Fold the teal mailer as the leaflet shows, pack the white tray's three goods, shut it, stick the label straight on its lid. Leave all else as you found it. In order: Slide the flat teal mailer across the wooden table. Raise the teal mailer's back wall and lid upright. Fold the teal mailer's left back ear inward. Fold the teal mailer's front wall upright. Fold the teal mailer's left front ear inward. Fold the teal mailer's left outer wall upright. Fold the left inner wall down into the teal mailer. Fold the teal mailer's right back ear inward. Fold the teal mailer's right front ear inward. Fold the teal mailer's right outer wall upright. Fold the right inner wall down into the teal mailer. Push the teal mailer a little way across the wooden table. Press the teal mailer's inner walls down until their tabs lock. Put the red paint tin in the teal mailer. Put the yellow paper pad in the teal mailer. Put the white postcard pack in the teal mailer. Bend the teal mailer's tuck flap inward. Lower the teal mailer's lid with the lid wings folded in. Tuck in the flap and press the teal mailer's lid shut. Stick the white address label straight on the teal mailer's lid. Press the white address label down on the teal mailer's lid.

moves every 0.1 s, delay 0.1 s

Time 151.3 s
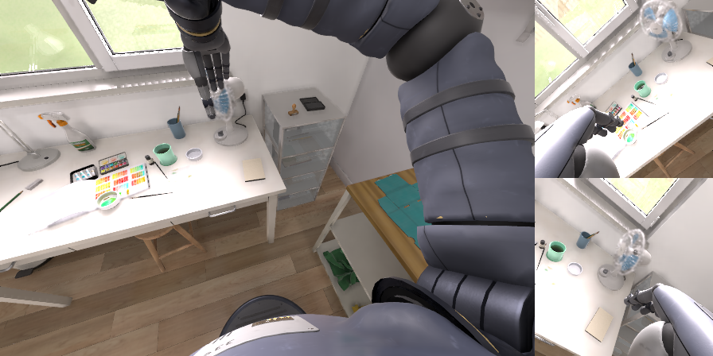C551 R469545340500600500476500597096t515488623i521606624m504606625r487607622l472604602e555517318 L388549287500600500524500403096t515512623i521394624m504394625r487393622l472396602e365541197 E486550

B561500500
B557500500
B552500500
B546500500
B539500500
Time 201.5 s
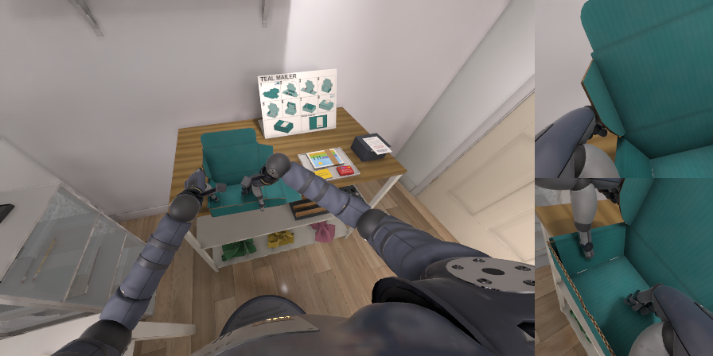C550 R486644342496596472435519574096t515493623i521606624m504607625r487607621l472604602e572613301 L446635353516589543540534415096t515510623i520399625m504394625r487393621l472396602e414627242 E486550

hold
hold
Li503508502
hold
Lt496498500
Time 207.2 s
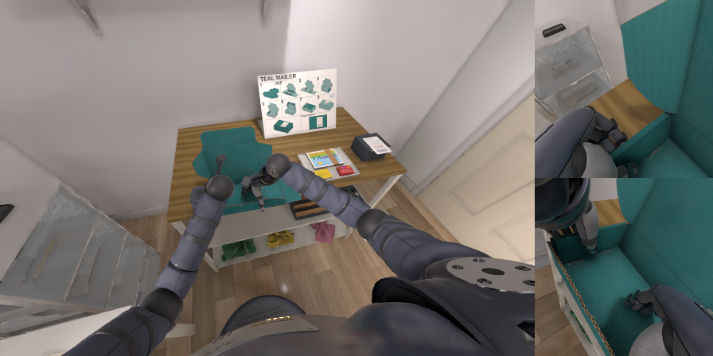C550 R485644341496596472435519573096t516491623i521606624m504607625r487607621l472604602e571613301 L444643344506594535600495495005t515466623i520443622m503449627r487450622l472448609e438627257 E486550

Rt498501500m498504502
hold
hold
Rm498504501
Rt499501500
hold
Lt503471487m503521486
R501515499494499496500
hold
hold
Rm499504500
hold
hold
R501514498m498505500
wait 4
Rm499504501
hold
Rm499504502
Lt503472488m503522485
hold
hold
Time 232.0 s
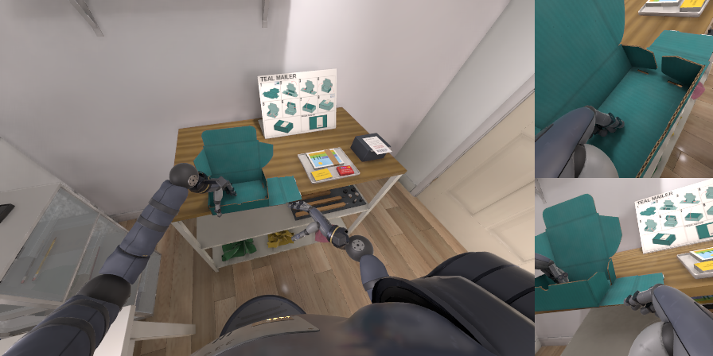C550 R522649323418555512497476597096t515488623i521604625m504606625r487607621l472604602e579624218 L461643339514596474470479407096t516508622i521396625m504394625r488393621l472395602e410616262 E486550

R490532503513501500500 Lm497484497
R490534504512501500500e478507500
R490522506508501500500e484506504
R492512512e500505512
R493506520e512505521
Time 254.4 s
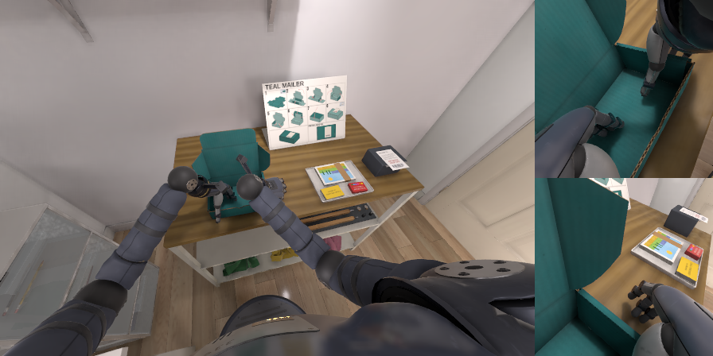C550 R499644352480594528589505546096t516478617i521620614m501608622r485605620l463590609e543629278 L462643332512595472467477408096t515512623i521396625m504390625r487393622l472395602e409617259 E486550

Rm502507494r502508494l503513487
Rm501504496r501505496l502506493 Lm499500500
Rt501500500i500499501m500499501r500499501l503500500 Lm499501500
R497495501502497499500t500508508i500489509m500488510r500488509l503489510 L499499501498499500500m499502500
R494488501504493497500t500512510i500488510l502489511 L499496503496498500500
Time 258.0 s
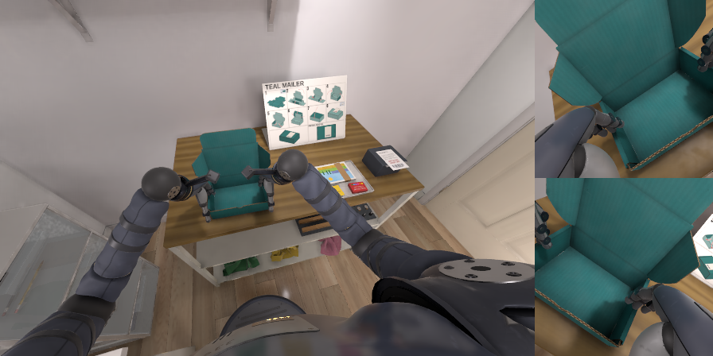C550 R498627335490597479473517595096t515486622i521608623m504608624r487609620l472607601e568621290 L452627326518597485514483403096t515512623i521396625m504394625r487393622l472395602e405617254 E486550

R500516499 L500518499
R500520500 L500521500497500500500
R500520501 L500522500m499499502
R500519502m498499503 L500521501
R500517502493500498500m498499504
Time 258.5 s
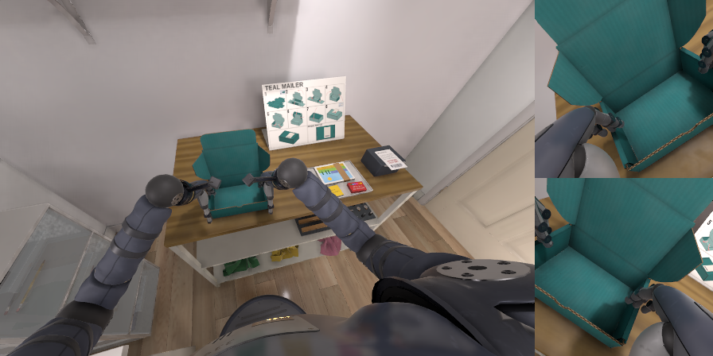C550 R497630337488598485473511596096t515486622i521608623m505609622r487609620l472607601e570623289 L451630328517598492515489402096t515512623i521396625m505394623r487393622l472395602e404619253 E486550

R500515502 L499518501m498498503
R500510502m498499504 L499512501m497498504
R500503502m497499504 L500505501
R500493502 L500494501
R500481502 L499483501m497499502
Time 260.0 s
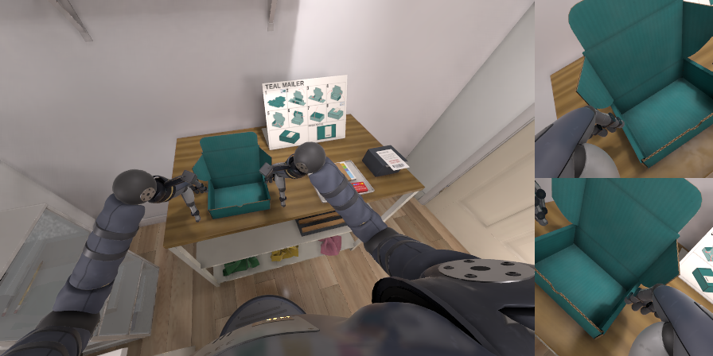C551 R509623338493598481453514587096t515490624i521605624m504603625r488604621l472601604e580618289 L443623324531595492507489401096t515512623i521396625m504394625r487393622l472395602e398617243 E486550

R566502516507461503500t500505500i500495500m500495500r500494500l500498501 L447502491517508474500e491500443
R566504516507461503500t500503500i500496500r500495500l500498501 L452503494516506477500e502503463
R565505515507463502500t500504500i500499500m500498500 L471502496510504486500
R562506515506465502500t500515501i500493501m500496500e519481499
R558507514505469502500t500504500i500498500m500498500e510485504 L500500500500500499500
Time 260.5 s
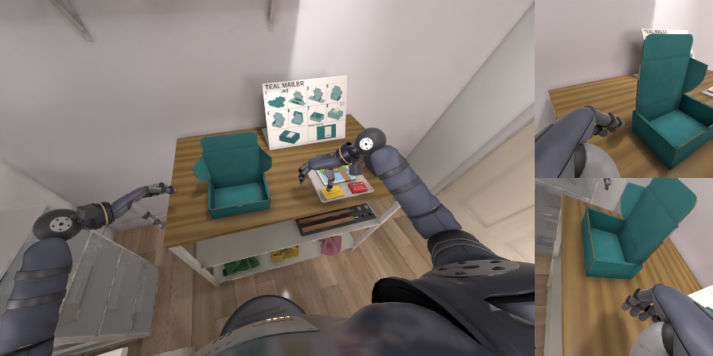C550 R545625347499600492407502535079t515500625i521594626m504594625r488594621l472595607e608603282 L420622321567574509495517402096t515512623i521396625m504394625r487393622l472395602e393617218 E486550

R554508513504473502500t500497499m500499500
R550508512504478501500i500502499m500501500
R545509511503483500500
R540510510503488500500t500498500i500501500
R536511509502492500500
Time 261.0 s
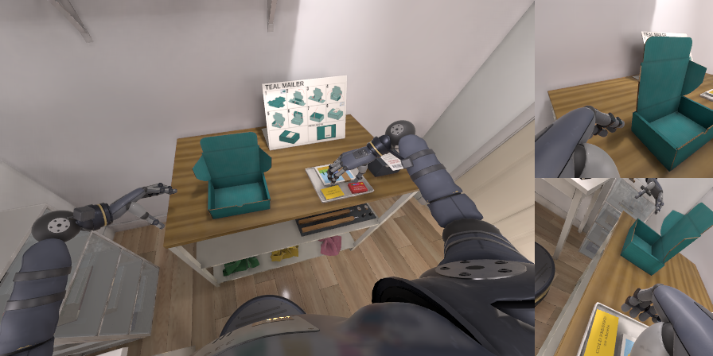C550 R573629354498600498400498491076t515501624i521592625m504593625r488594621l472595607e611596285 L420622321568573509495517402096t515512623i521396625m504394625r487393622l472395602e393618218 E486550

R531513508501496499500
R527515507500498499500
R522520506
R517522505
R509514503
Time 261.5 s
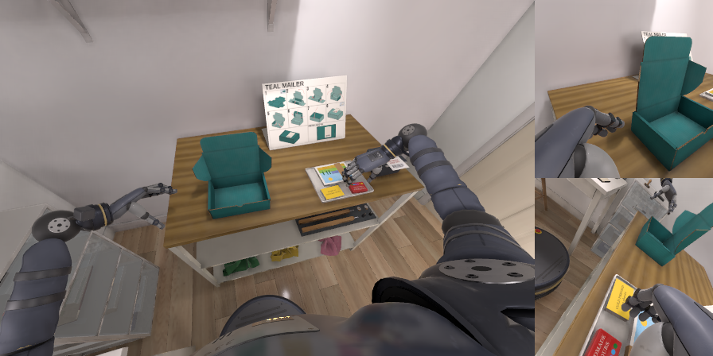C550 R589637358497600500402497483078t515500624i521593625m504593625r488594621l472595607e611594289 L420622321567573509495517402096t515512623i521396625m504394625r487393622l472395602e393618218 E486550

R503505501
hold
hold
R500504500
R501509500
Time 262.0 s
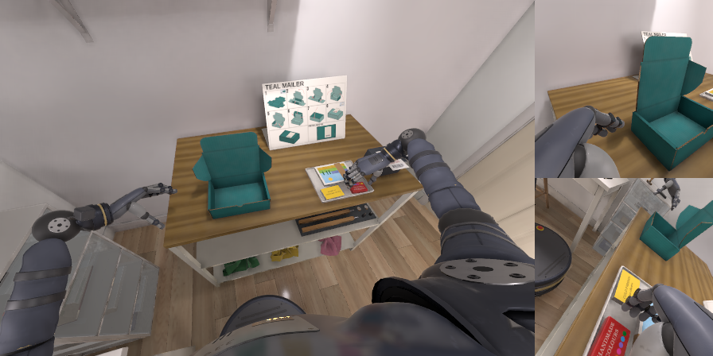C550 R592641359498600500402498483077t515500624i521593626m504593625r488594621l472595607e610594290 L420622321567573509495517402096t515512623i521396625m504394625r487393622l472395602e393618218 E486550

R500512500
R500510500
R500508500
R500507500
R499505500
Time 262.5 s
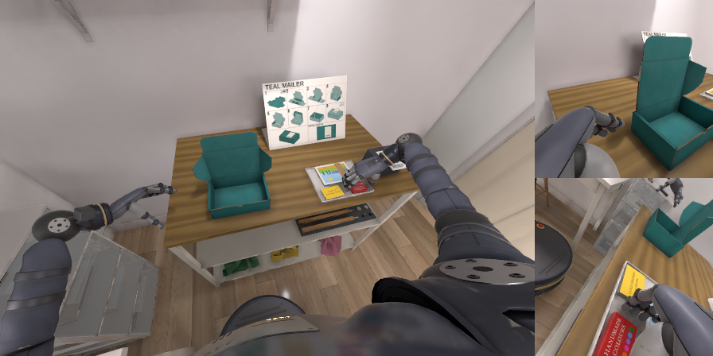C550 R592646359498600500402498483077t515500624i521593626m504593625r488594621l472595607e609595290 L420622321567573509495517402096t515512623i521396625m504394625r487393622l472395602e393618218 E486550

hold
hold
hold
R500500500t500506500i500496500m500495500r500494500l500496502
hold
R501499500t500506500i500496500m500495500r500494500l500496501
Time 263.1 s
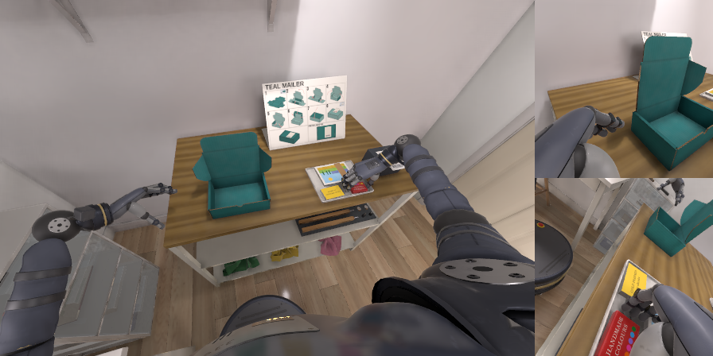C550 R592647359498600500402498483076t515501624i521592626m504592625r488593621l472594608e608596290 L420622321567573509495517402096t515512623i521396625m504394625r487393622l472395602e393618218 E486550

Rt500506500i500496500m500495500r500495500l500493501
R500497500t500506500i500495500m500495500r500495500
R499494500t500506500m500495500r500495500l500494500
R498487498t499500500i500495500m501500500r500495500l500495500
R496480497t499504500i500499500m500499500r500499500l500498500
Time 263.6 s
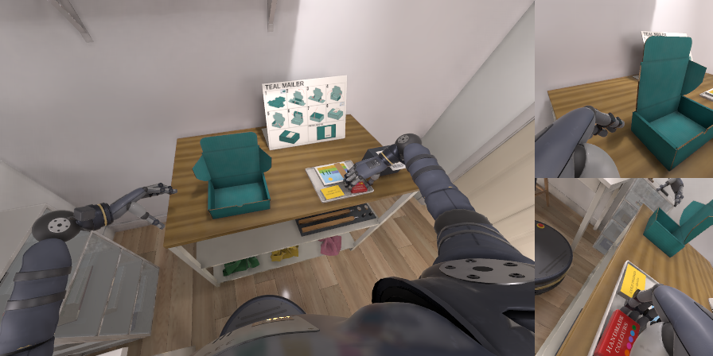C550 R592645359498600500402498483063t516508624i521586625m504585625r488584621l472584609e609595290 L420622321567573509495517402096t515512623i521396625m504394625r487393622l472395602e393618218 E486550

R491477496500503500500t500512500i500497500m500498500
R484479495500506500500t501520499i500494500m500496499r500499500
R470482493500514500500t501520498i500492499m500495499
R456483492500522500500i500490499m500493499l500499500
R443485489500530500500t500518498r500497500
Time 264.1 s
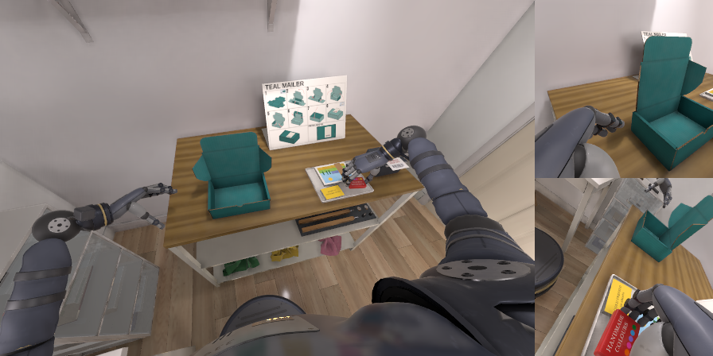C551 R584635357498600500400498493060t516510624i521585625m504585625r487584621l472582609e612595285 L420622321567573509495517402096t515512623i521396625m504394625r487393622l472395602e393618218 E486550

R435486487500535500500
R431488486500537501500
R430489486500537501500e486522492
R430491487500535501500e474527503
R430492487501533501500e461531512
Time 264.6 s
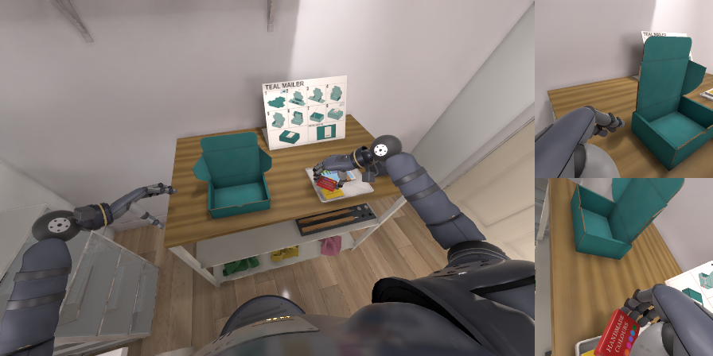C550 R550628350500600501415499552060t516510624i521585625m504584625r487584622l472581609e611604275 L420622321567573509495517402096t515512623i521396625m504394625r487393622l472395602e393618218 E486550

R431494488501529501500e450532518
R433496489500526501500
R435497490500524500500
R436498492500522500500
R436498493501520500500
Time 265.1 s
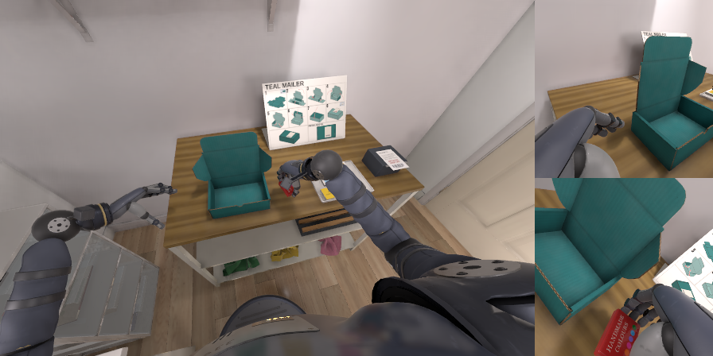C550 R514625344500600501452499588060t516510624i521585625m504584625r487584622l472581609e583619284 L420622321567573509495517402096t515512623i521396625m504394625r487393622l472395602e393618218 E486550

R436498495501518500500
R435499497500513500500e445491524
R435501500500508500500e459477536
R436508507e462476531
R440516512e459484515
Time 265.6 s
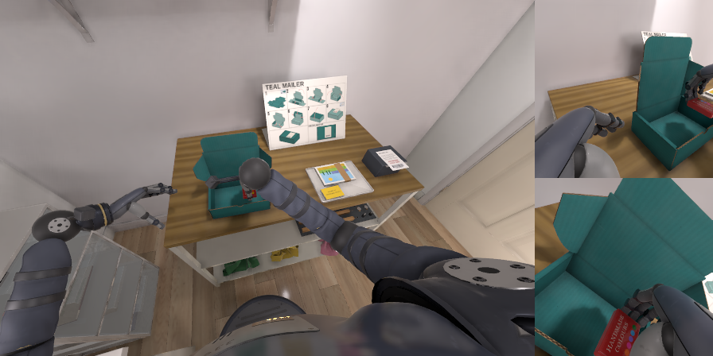C550 R479625341500600502479498598060t516510624i521585625m504584625r487584622l472581609e552618297 L420622321567573509495517402096t515512623i521396625m504394625r487393622l472395602e393618218 E486550

R459527510e473496500
R480536506e492505492
R495538504500500501500
R501533503
R502525501t499518498r501497500
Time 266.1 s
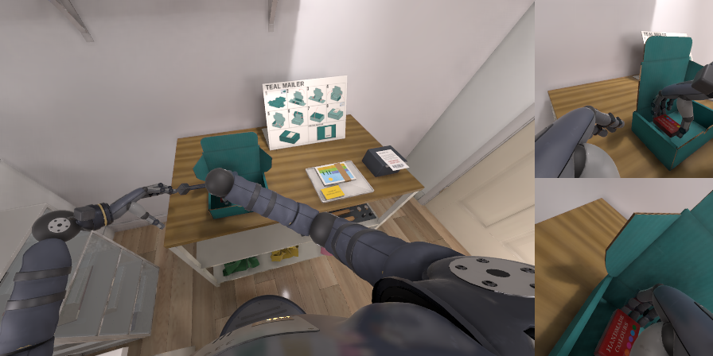C550 R460639345500600502480498598060t516510624i521585625m504584625r487584622l472581609e540616299 L420622321567573509495517402096t515512623i521396625m504394625r487393622l472395602e393618218 E486550

R501515500
R501507500
R501502500
hold
hold
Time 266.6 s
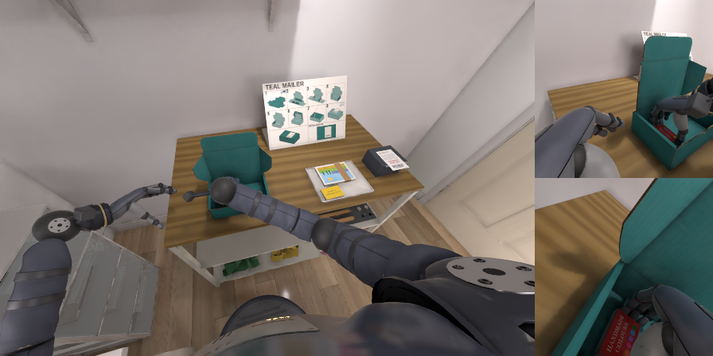C550 R460647346500600502479498598060t516510624i521585625m504584625r488584622l472581609e541618296 L420623321567573509495517402096t515512623i521396625m504394625r487393622l472395602e393618218 E486550

R500498500t499514499i500493500m500495499r500498500
R500496500t500505500i500498500m500498500r500499500
R502488500t500499500i500501500m500501500r500501500l500501500
R504479500t500498500i500502500m500502500r500502500l500503500
R506471501t500497500i500503500m500504500r500504500l500504500
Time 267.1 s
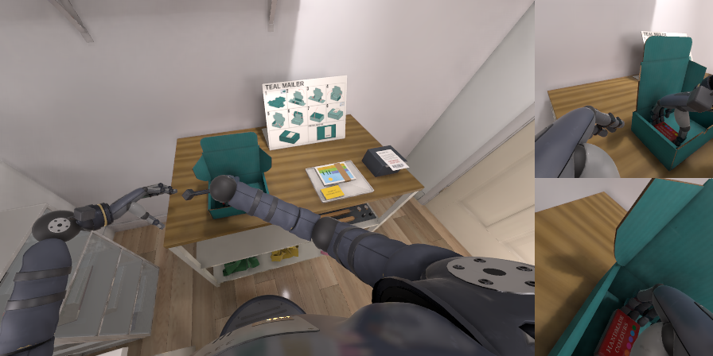C550 R461643346500600502480498598063t516508624i521586625m504585625r488585622l472582609e541618297 L420623321568573509495517402096t515512623i521396625m504394625r487393622l472395602e393618218 E486550

R509466499t500496500i500504500m500504500r500505500l500505500
R516466494t500489500i500511500m500511500r500512500l500514496e508494510
R523470489i500509500
R534479486e528497507
R543486485500499500500e542496506
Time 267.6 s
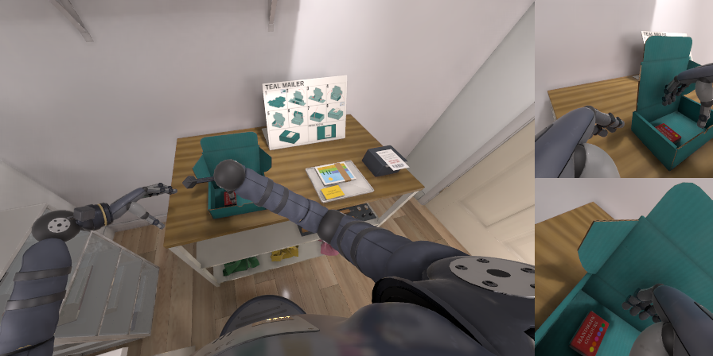C550 R469627343500600502479498598085t515497624i521597625m504597625r488597622l472597606e544615301 L420622321568573509495517402096t515512623i521396625m504394625r487393622l472395602e393618218 E486550

R552494491499496500500e554498501
R558500498499492500500e562498493
R564502504499487499500e573493487
R566502506500484499500e579484481
R566502507500481500500e577480473
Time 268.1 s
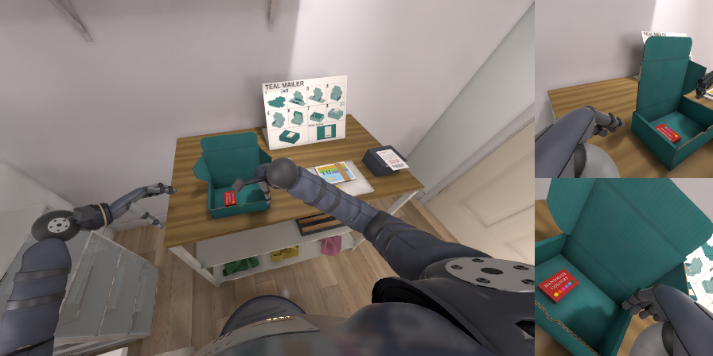C551 R499625341500600502465498594087t515496624i521597625m504598625r488598622l472598605e574613299 L420622321568573509495517402096t515512623i521396625m504394625r487393622l472395602e393618218 E486550

R563502508499479500500e573473470
R557503509499474500500
R550503509500470500500
R542504508500466500500
R536504507500462500500
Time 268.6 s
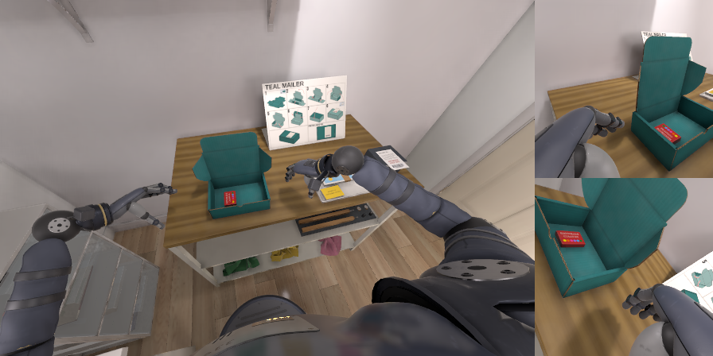C550 R530626345499600502426498568087t515496624i521597625m504598625r488598622l472598605e611596286 L420622321568573509495517402096t515512623i521396625m504394625r487393622l472395602e393618218 E486550

R532504507500459500500e511483499
R530505506499458500500
R528506505499457501500
R529508506500460501500
R531510506500465500500
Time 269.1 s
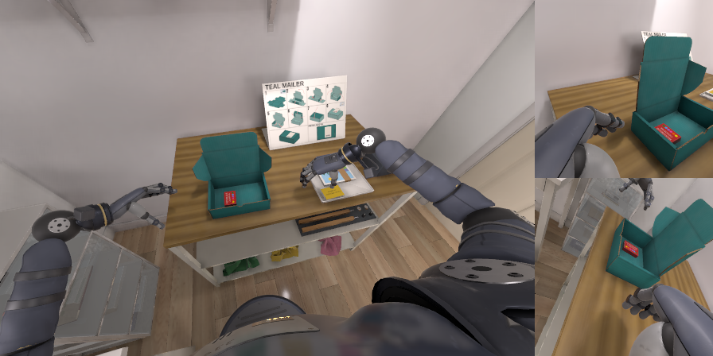C550 R547629348498600500400498499087t515496624i521597625m504598625r488598622l472598605e616587286 L420622321567573509495517402096t515512623i521396625m504394625r487393622l472395602e393618218 E486550

R531513506500477500500
R528515506500490500500
R525519505500497499500
R523522505
R515518503
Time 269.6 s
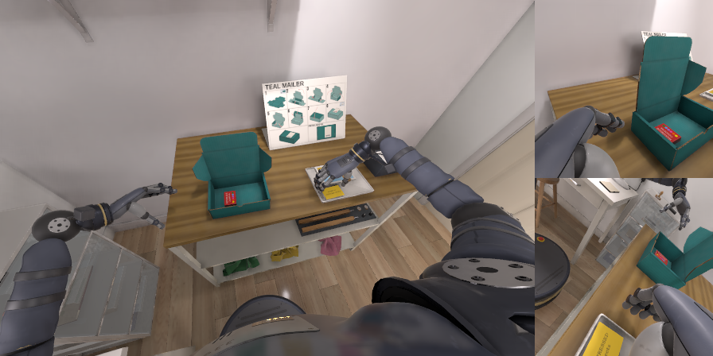C550 R562637352498600500404498471087t515496624i521597625m504598625r488598622l472598605e613589290 L420622321567573509495517402096t515512623i521396625m504394625r487393622l472395602e393618218 E486550

hold
hold
hold
hold
hold
R501506500t500496500i500504500m500504500r500504500l500504499
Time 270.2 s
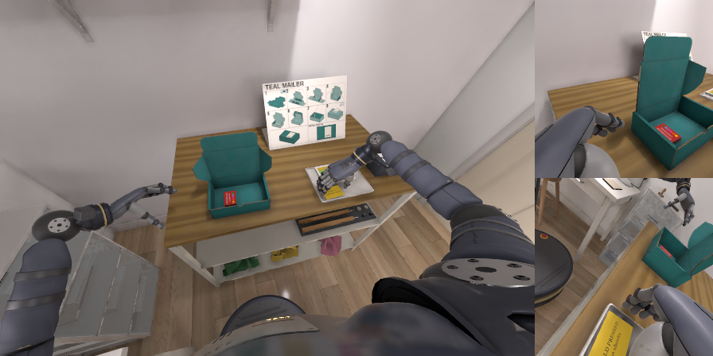C550 R565640352498600500404498471087t515496624i521597625m504598625r488598622l472598605e613589290 L420622321567573509495517402096t515512623i521396625m504394625r487393622l472395602e393618218 E486550

R501511500
R501509500i500503500
R502505501
R505502502
R508500502
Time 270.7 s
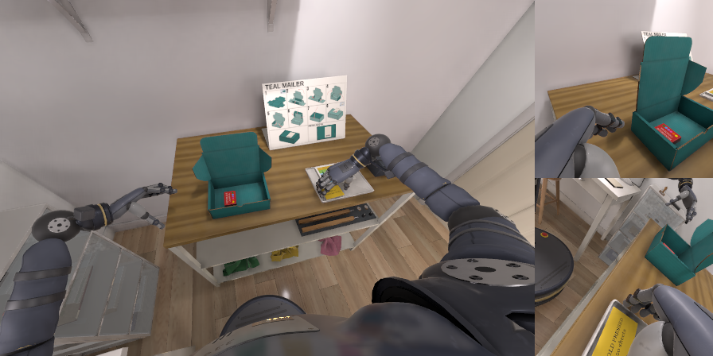C550 R565644352498600500404498471095t515492624i521602625m504601625r488602622l472600605e612591289 L420622321567573509495517402096t515512623i521396625m504394625r487393622l472395602e393618218 E486550

R507499502
R504501501
R501505500
R500509500
R500508500
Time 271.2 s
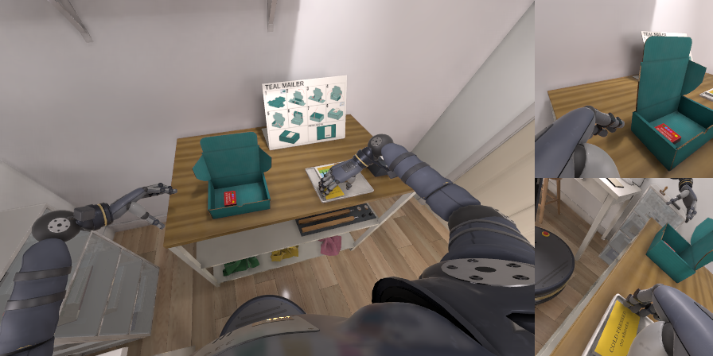C550 R568645353498600500404498471095t515492624i521602625m504602625r488602622l472600605e612590290 L420622321567573509495517402096t515512623i521396625m504394625r487393622l472395602e393618218 E486550

hold
R500501500
hold
Rt499504500i500495500m500496500r500496500l500496502
R500500500t500505500i500494500m500495500
R500499500t500505500i500495500m500495500r500495500l500496502
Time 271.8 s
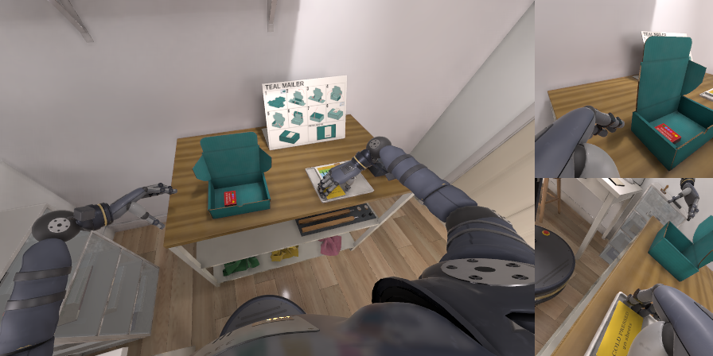C550 R568647353498600500404498471094t515492624i521600625m504601625r488601622l472599605e612591290 L420622321567573509495517402096t515512623i521396625m504394625r487393622l472395602e393618218 E486550

Rt500505500i500495500m500495500r500495500l500496502
R500499500t500506500i500494500m500495500r500495500l500496502
R500497500t500505500i500494500m500495500r500495500l500496502
R500495500t500501500i500499500m500495500r500495500l500495501
R499489498m500495500r500495500l500495501
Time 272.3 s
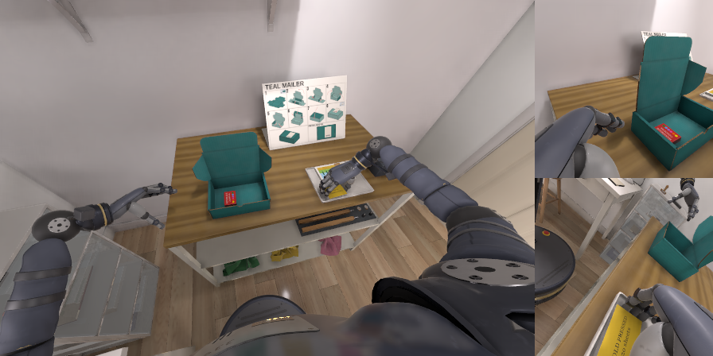C550 R568646353498600500404498471078t515499624i521592625m504593625r488593622l472592608e612591289 L420622321567573509495517402096t515512623i521396625m504394625r487393622l472395602e393618218 E486550

R497482497t500505500i500497500m501500500r499500500l500498500
R493478496500503500500t500514501i500493500m500499500r500499500
R486477495500508500500t500521501i500491501m500498500
R472478494500522500500t500521501i500490501m500495500
R460479492500535500500t500520500i500488500m500494500r500497500l500499500
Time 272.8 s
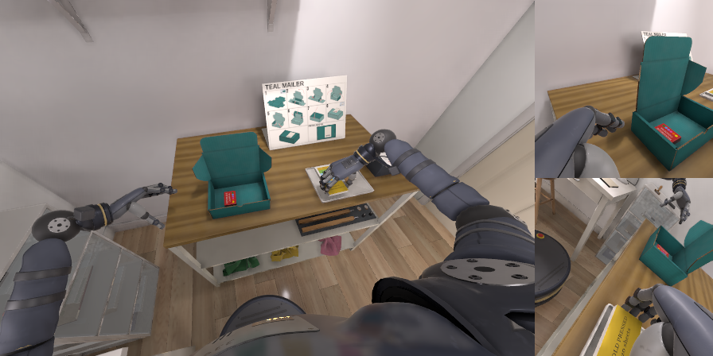C550 R565637352498600500403499477076t516500624i521591625m504592625r487592622l472588609e615588288 L420622321567573509495517402096t515512623i521396625m504394625r487393622l472395602e393618218 E486550

R456483490500539501500
R458486491500538501500
R459489492500537501500
R455491491500537501500e486527499
R452492491500537501500e469548504
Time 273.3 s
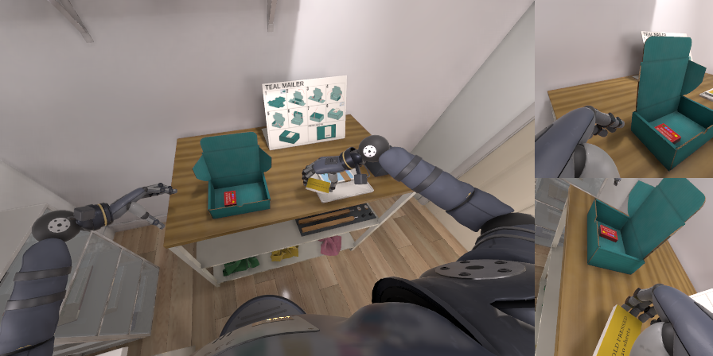C550 R543629348499600501409499542075t516501624i521591625m504591625r487592621l472587609e620585282 L420622321567573509495517402096t515512623i521396625m504394625r487393622l472395602e393618218 E486550

R449492492500537500500e456551514
R444494492501535500500e441547523
R438496493501532500500
R434498496500529500500
R434498499500525500500
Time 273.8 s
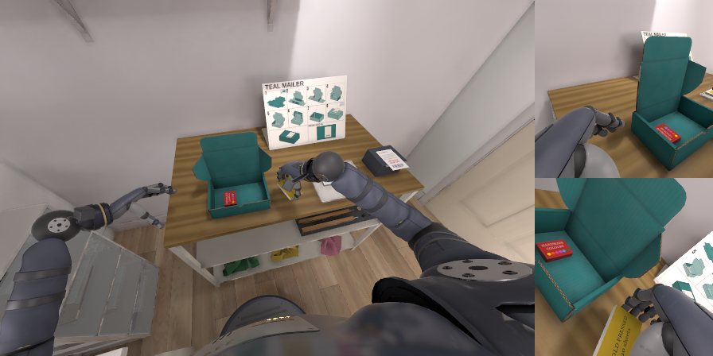C550 R514625343499600502452498588075t516501624i521591625m504591625r487592621l472587609e594610290 L420622321567573509495517402096t515512623i521396625m504394625r487393622l472395602e393618218 E486550

R441499502500518500500
R452502508501511499500
R463510516
R473520519500501500500
R484532514
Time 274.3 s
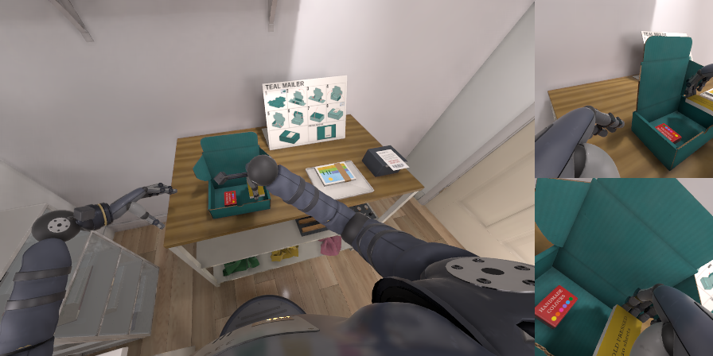C550 R486627346500600502480498598075t516501624i521591625m504591625r487592621l472587609e560616300 L420622321567573509495517402096t515512623i521396625m504394625r487393622l472395602e393618218 E486550

R493538507t499520500r501497500
R499536502
R501528501e508505492
R501520500
R500512500
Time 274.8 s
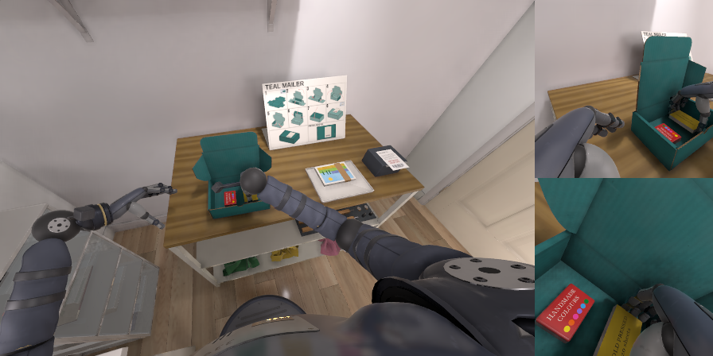C550 R481643350500600502480498598075t515501624i521590625m504591625r488592621l472587609e558619296 L420622321567573509495517402096t515512623i521396625m504394625r487393622l472395602e393618218 E486550

R501506500
hold
hold
R500499500
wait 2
R500499500
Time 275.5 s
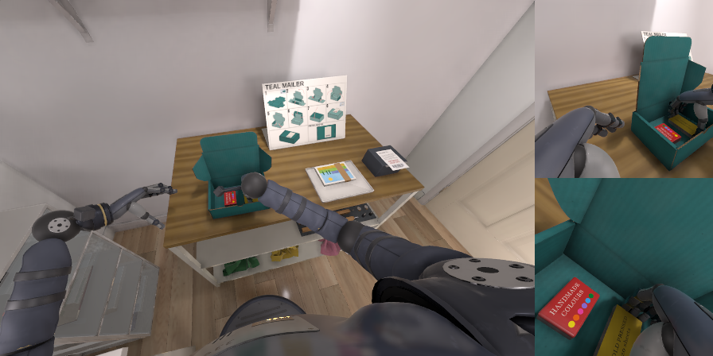C550 R481647350500600502480498598075t515501624i521590625m504591625r488592621l472587609e559620295 L420622321567573509495517402096t515512623i521396625m504394625r487393622l472395602e393618218 E486550

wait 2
R500498500t500518500i499490500m500495499
R499495500t500508501i500496501m500498500r500499500
R498486500t500499500i500501500m500501500r500501500
R496477499t500498500i500502500m500502500r500502500l500502500
R492468497t500498500i500503500m500503500r500503500l501501500
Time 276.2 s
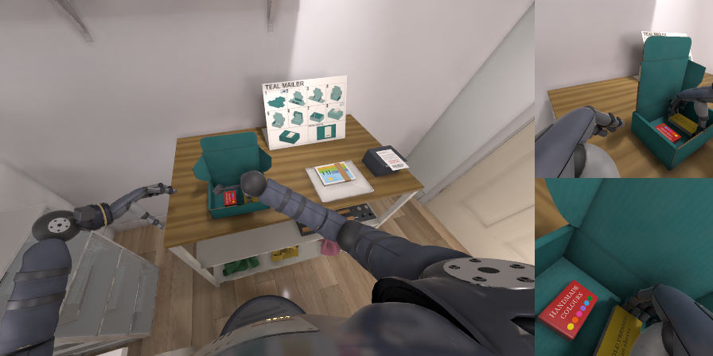C550 R481644350500600502480498598077t515499624i521591625m504592625r488592621l472587609e558619296 L420622321567573509495517402096t515512623i521396625m504394625r487393622l472395602e393618218 E486550

R491464494t500497500i500504500m500504500r500504500l500504499
R499465488t500497500i500505500m500504500r500505500l500508497
R510471482t500499500r500503500l499510497
R524481481e518500500
R535490482
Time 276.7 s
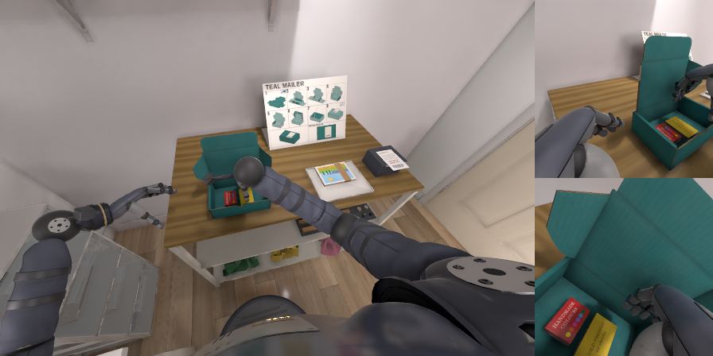C550 R480627345500600502480498598087t515495624i521598625m504597625r488598621l472596606e554616299 L420623321568573509495517402096t515512623i521396625m504394625r487393622l472395602e393618218 E486550

R549497490500500500500
R561501497
R568502502
R570502506500499500500e569485477
R567503512
